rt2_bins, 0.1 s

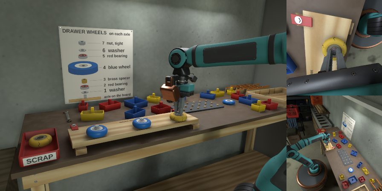R 377 60 82, 0 0 -100, -97 -23 0, 12. Base. Camera -185 670 345, 78 -58 -24, -59 -80 1

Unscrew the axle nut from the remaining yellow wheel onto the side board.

0 128 128 127 128 128 171 255 128 128 128
